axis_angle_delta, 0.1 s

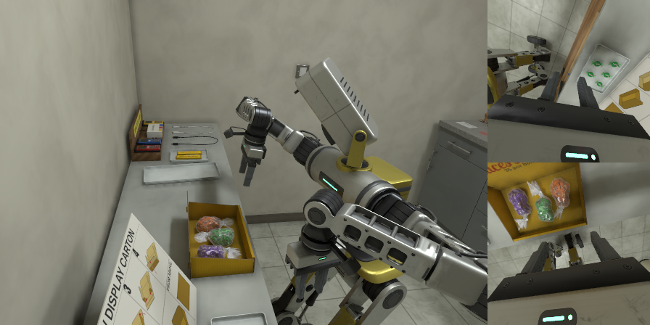R 298 -209 211, 18 -4 -98, -21 -98 0, 80. L 330 260 182, -1 0 -100, 100 -2 -1, 36. Base. Camera 680 689 733, -35 -83 -44, -93 36 5

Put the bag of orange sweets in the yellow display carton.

done
